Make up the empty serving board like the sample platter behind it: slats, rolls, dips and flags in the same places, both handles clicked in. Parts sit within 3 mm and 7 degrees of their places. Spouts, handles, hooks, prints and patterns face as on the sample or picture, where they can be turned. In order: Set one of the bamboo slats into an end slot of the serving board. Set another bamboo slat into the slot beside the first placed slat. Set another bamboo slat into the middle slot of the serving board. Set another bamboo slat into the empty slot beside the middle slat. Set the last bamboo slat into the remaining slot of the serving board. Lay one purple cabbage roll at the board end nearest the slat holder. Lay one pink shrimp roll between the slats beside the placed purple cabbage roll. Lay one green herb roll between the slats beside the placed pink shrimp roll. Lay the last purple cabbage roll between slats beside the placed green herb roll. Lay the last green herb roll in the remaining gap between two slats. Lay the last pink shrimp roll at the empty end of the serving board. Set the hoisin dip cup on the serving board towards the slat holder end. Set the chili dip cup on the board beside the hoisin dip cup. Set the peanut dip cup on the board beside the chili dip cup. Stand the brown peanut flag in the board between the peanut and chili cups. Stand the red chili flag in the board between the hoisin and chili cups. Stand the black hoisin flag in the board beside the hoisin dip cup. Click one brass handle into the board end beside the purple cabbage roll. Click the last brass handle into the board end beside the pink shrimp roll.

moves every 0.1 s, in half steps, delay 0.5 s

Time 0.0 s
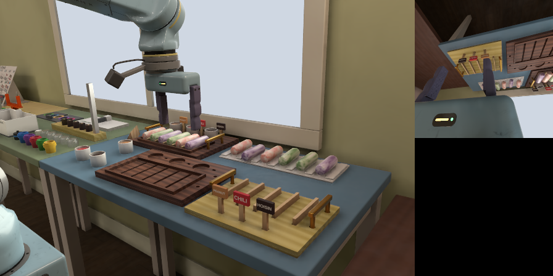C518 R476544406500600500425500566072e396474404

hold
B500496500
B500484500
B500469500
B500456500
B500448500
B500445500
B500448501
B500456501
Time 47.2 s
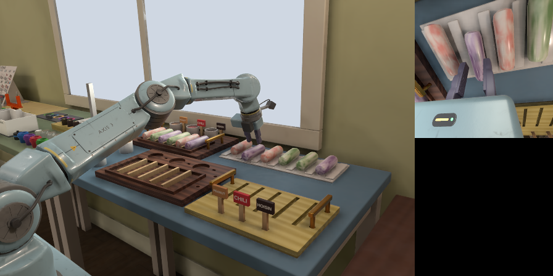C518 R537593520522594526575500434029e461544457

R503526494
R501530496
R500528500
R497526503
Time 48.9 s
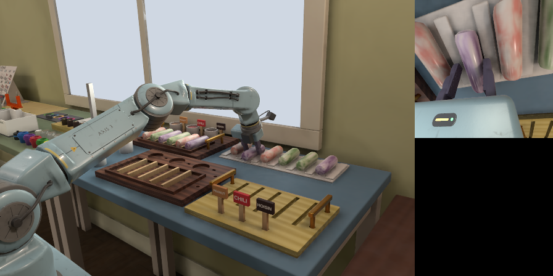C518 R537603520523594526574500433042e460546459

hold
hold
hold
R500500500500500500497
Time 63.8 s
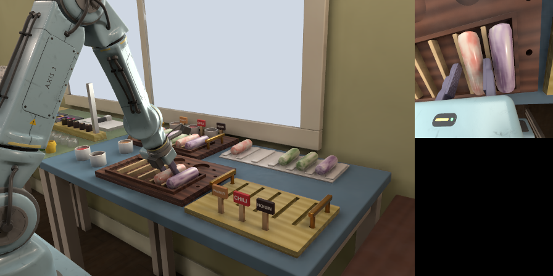C518 R471597473529588538578501437043e433483415

R594482528501500499500
R595486534503498497500
R599490529
R597492531503500497500
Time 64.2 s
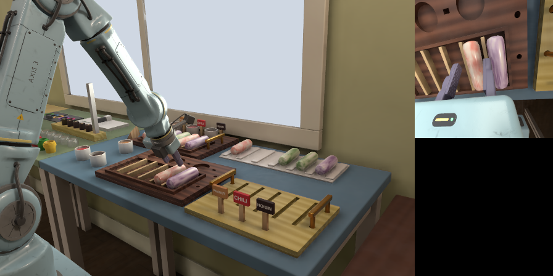C518 R475590475529588538578501438043e423482419

R595494534503498497500
R599496532503498497500
R599498532
R595500534503498497500
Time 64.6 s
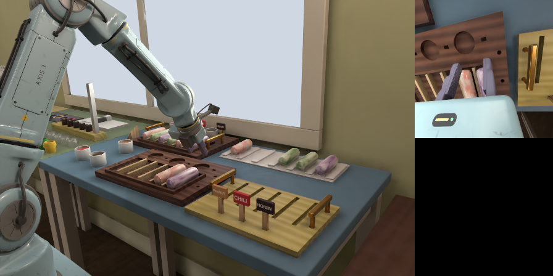C518 R494586481530587540579501439042e429487426

R596502532
R596504532503498497500
R595506534503498497500
R593508532503498497500
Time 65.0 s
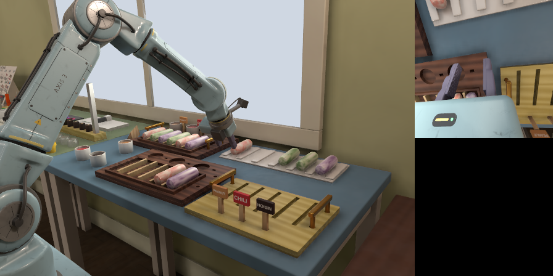C518 R518585490531586541580501439042e443499436

R584510530503500497500
R577512529503500497500
R567514525503498497500
R557520521
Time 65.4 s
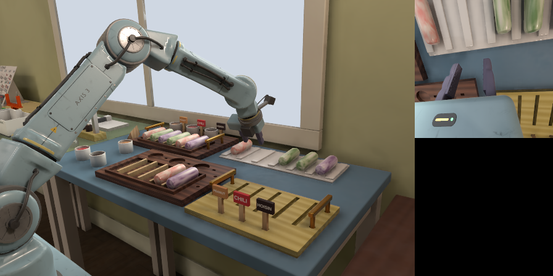C518 R539586497531585543580501440042e457515442

R542520517
R526520510
R514514505
R506506503501500499500
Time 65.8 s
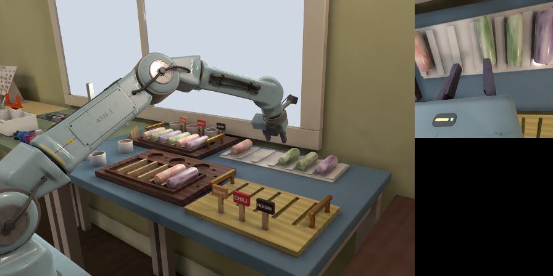C518 R557588504532584544581500441042e471535443

R501502501
hold
hold
R500506500
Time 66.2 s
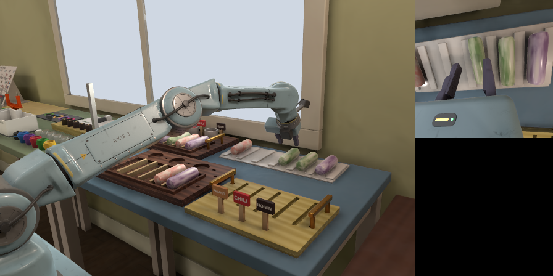C518 R566592506532583545581500441042e479549441

R499512499500502500500
R496518499
R496520499500504500500
R497526500
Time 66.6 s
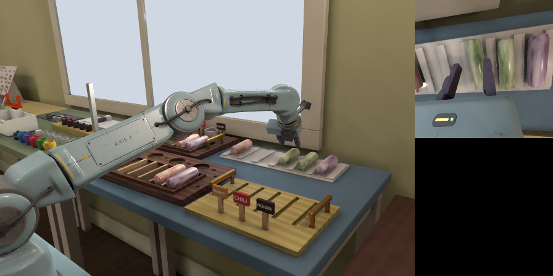C518 R566593506533583545581500441042e479549441

R497528500
R496526502
R497520503
R497512503
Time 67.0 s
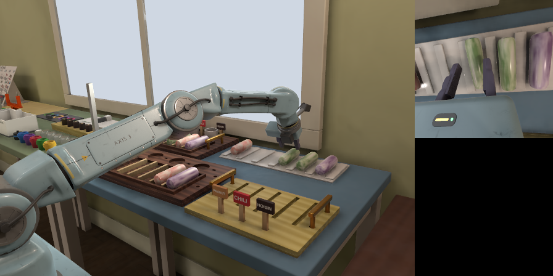C518 R565595506533583545580500440042e478548442

hold
hold
hold
R501500499500500500492
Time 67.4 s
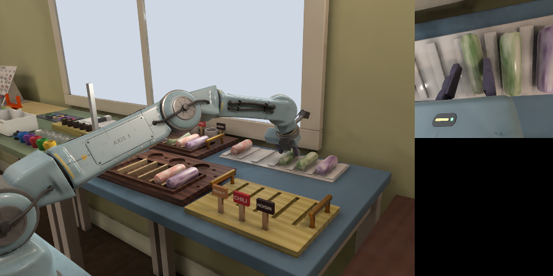C518 R565601506534583544579500439042e477548443

hold
hold
hold
hold
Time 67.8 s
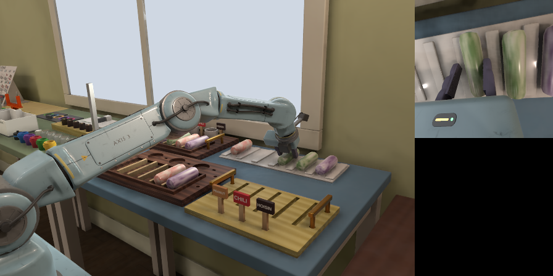C518 R564602507534583544579500439042e477549444

hold
hold
R500500500500500500497
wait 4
R500488500
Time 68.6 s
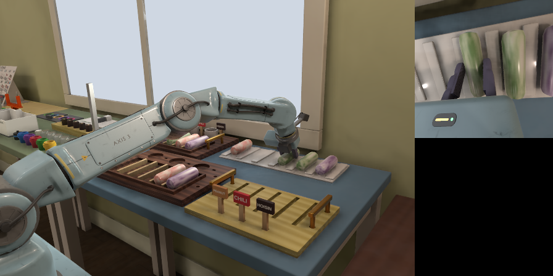C518 R565602507534583544579500439035e477549444

R497476500
R486464498
R471462492
R451464487501500499500
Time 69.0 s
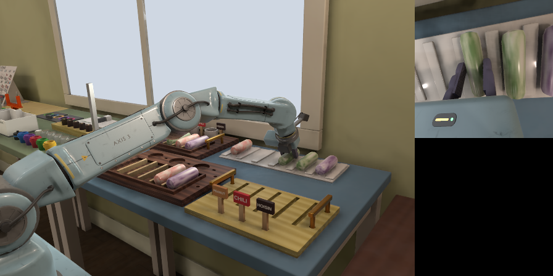C518 R564602507534583544579500439032e477549444

R439470484
R426474483
R414476477
R403478475500502503500
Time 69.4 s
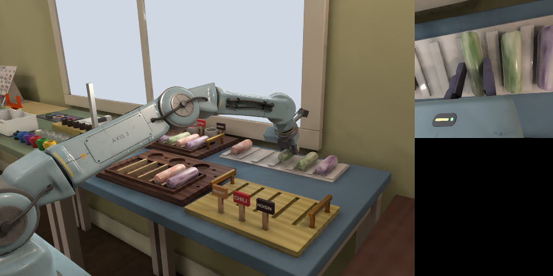C518 R563597506534583544579500439032e473540444

R402482476
R403488478
R402488476e442432468
R400490475
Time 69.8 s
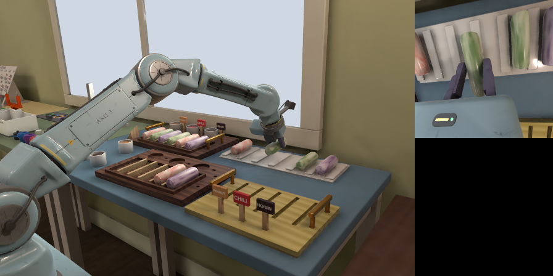C518 R551591503534582545580500439032e464524444

R402492476500502500500
R400494478
R400496475
R402498476
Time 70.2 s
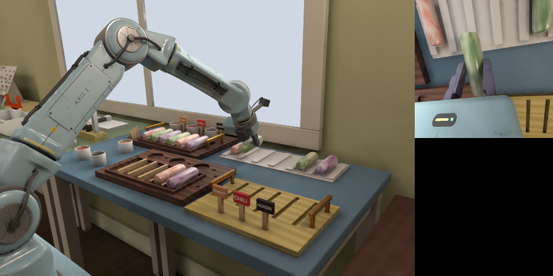C518 R529587498534583545579500439032e449506440

R402500476
R399502477501500501500
R402504476
R406510478500502503500
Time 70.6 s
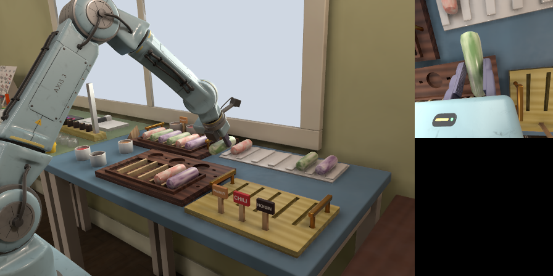C518 R504585491535582545579500438032e434490429

R410514479
R426520483
R449528488500500500500
R470530494
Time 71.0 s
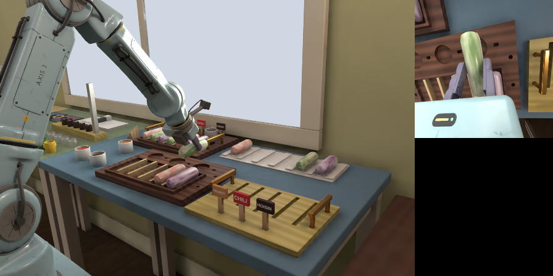C518 R484584486535582545579500439032e427484422

R487528499
R497520500
hold
hold
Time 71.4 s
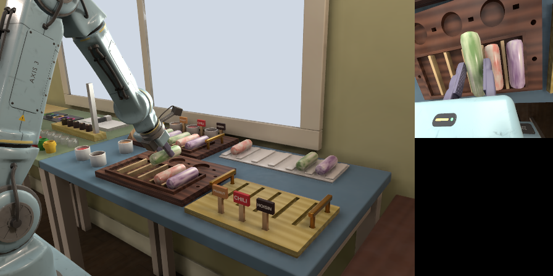C518 R465587481534583545578501438032e425480414

hold
hold
R499506499
R500514497500498500500
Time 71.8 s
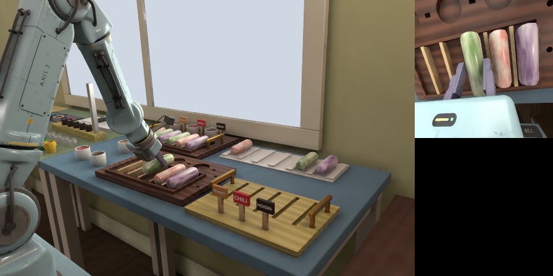C518 R461593481535583545578501438032e431482415

R500516497
R499514499
R499512501
R501512501
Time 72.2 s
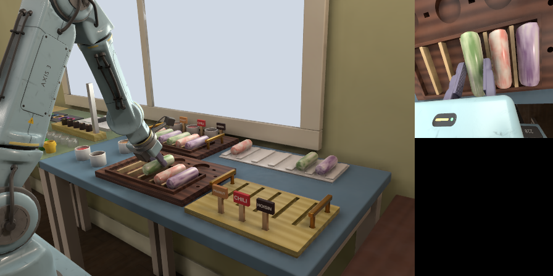C518 R461593481534583545578501438032e432482415

hold
hold
hold
R500500500500500500510
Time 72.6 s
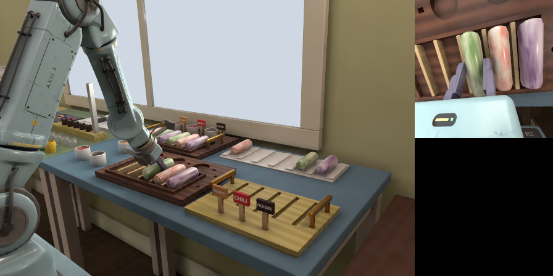C518 R461596480534583545579501439032e434484416

hold
hold
hold
R500490500
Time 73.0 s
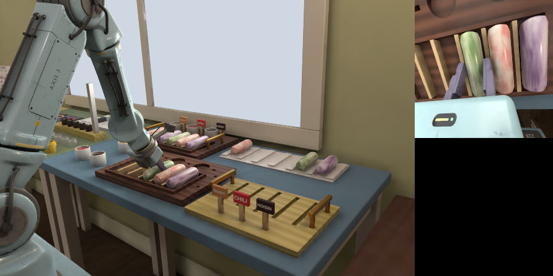C518 R461598480534583545579501439032e436485417

R500474500
R510464498
R525466499
R550472500501500499500
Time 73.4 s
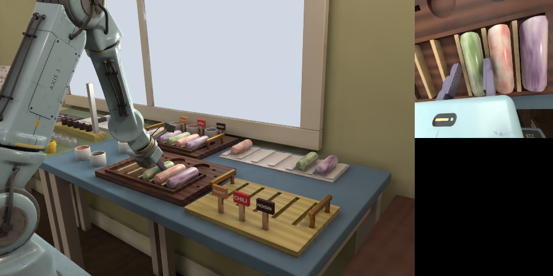C518 R461598480534583545579501439042e436485417

R576476500503500497500
R596480500
R600484501501500499500
R601488504503500497500
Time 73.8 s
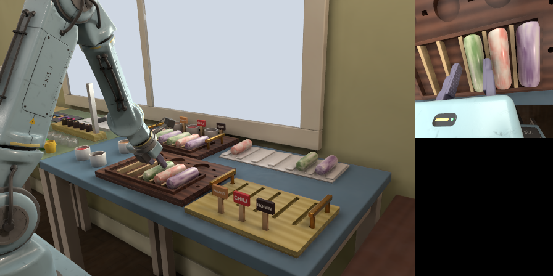C518 R463592480534583545579501439042e431481414

R603490501503500497500
R605492502503500497500
R605494502503500497500
R603496501503502497500
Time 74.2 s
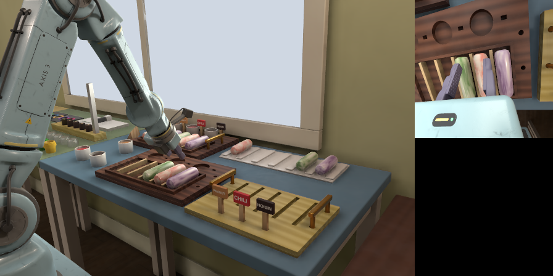C518 R478588480535582546579501438042e434482413

R603496501503502497500e554532504
R602496502503500497500e558536502
R603498501503500497500e554540507
R602500502503500497500e553544511
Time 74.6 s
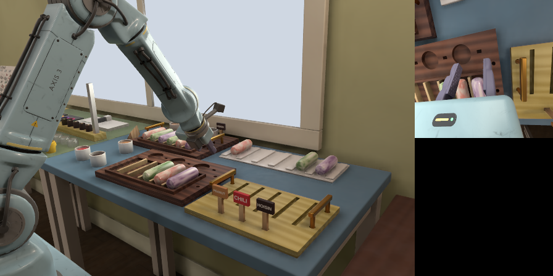C518 R503585482537580548579501438042e446488414

R603502504503500497500e553550514
R603502504504500496500e553554514
R602504502e554560512
R602504502503500497500
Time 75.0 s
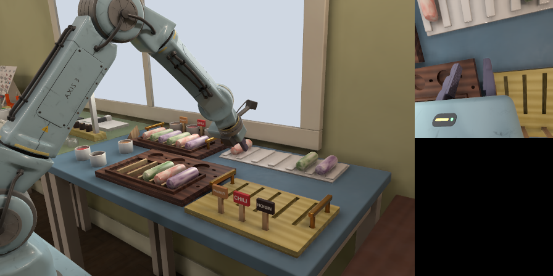C518 R524584482538579549578500438042e455494416

R605508502503500497500
R598510504503500497500
R585510503503500497500
R577510503503500497500
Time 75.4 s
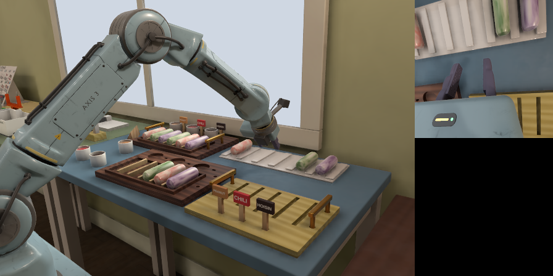C518 R549585483540576551578500438042e470508420

R562512504503500497500
R551514504
R543512504501500496500
R530516503
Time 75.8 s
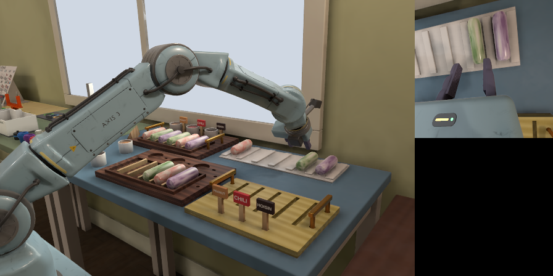C518 R572587484541575552578500438042e482527423

R517516502501500499500
R510508501
R504504501
R500500500
